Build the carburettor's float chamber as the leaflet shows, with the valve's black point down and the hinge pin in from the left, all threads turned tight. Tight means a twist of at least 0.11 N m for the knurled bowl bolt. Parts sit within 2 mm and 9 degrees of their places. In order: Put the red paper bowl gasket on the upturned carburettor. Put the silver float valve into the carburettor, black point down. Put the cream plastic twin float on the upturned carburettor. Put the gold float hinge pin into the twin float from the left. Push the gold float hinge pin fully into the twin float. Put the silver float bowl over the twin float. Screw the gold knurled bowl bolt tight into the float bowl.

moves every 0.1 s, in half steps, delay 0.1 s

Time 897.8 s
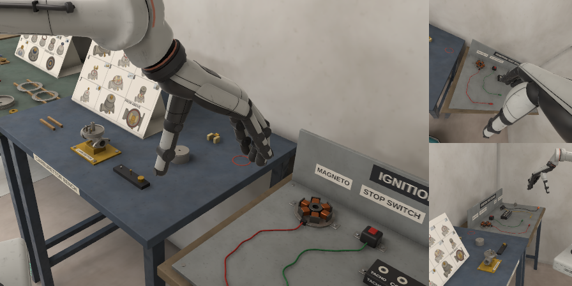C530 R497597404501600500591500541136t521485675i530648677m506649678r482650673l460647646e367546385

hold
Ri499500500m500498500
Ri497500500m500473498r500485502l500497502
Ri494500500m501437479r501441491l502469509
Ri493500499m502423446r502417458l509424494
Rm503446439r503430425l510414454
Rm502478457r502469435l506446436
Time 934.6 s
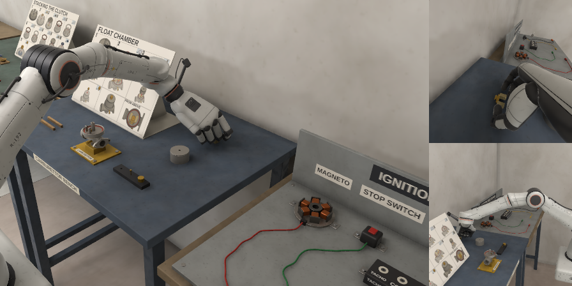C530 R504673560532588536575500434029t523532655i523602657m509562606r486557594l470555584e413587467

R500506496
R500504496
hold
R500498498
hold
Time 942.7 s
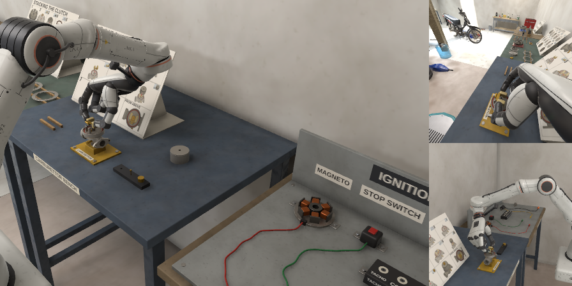C530 R410655534466588467428498569019t524538654i524594657m509564589r485561579l469559572e410568451

R500504498
R500502498
hold
hold
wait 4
R500498498500498502500
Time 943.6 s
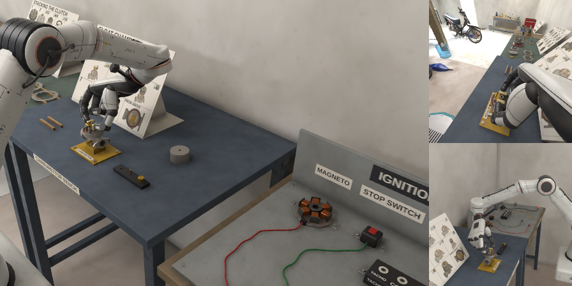C530 R410656535466588467428498569019t525538654i524594656m509564589r485561579l469559572e410569452

hold
R500502498498496500500
R498504498
R498506498
R500506496
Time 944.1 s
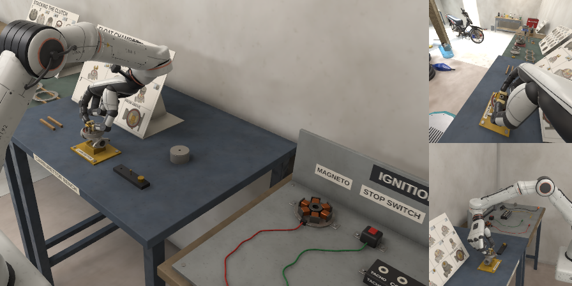C530 R410657535467588465426499568019t525538654i524594656m509564589r485561579l469559572e411570453

R502506496
hold
R500498498
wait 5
R500498496504500498500
R500496496506500494500
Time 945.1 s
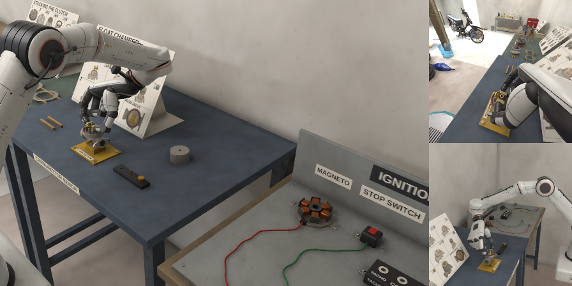C530 R410658535467588465426499568019t525538654i524594656m509564589r485561579l469559572e411571453

R500494496509500490500
R500494496513498487500
R500492496515498487500
R500492496515500487500
R500492496511500489500t499504499
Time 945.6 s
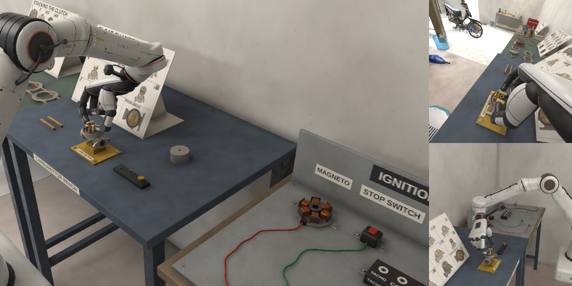C530 R411657535475593474426499567019t525538654i524594656m509564589r485561579l469559572e407565449

R500494496508500492500
hold
hold
hold
hold
hold
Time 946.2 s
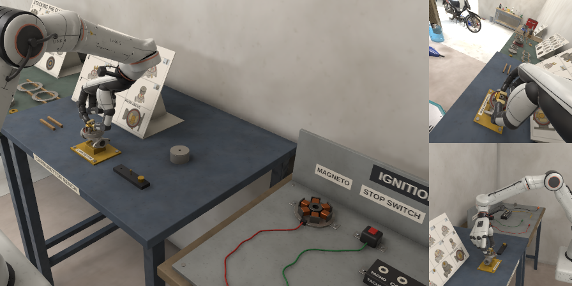C530 R411656535481596479426499567019t524538654i524594656m509564589r485561579l469559572e405562445

hold
R500498498500500502500
R500500498496500504500
R502502498492502506500
R502504496490502506500
R502504496490502506500
R500504498494502506500
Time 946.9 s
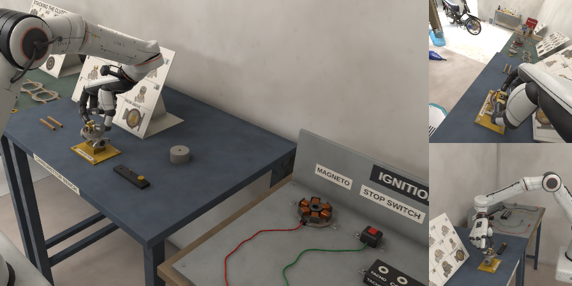C530 R411657535477594475426500568019t524538654i524594656m509564589r485561579l469559572e406564447

R500502498
R500502496
hold
hold
hold
